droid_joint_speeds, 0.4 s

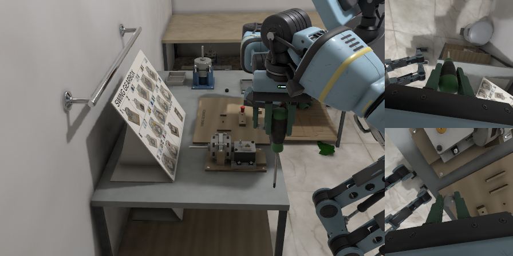R joints 125 23 -87 117 -88 93 24, 411 -44 77, 0 0 -100, 94 -34 0, 24. L joints 161 62 -94 104 115 -114 127, 440 349 299, -1 0 -100, 99 -16 -1, 31. Torso joints 291. Base. Camera 596 1053 721, 3 -86 -51, -100 -2 -3

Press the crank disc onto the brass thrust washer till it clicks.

[0.05, -0.14, 0.03, -0.17, 0.05, 0.02, -1.28, 1.00, 0.00, 0.00, 0.00, 0.00, 0.00, 0.00, 0.00, 1.00, -0.002, 0.000, 0.000, 0.000]
